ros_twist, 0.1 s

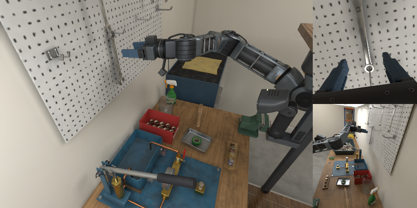R 1008 212 663, 99 0 -14, 0 100 0, 74. Camera 640 779 917, 33 -71 -62, -91 -41 -2

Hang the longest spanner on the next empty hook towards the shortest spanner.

twist: {linear: {x: 0.195, y: 0.012, z: 0.021}, angular: {x: -0.01, y: -0.29, z: -0.01}}
gripper: {position: 0.074}
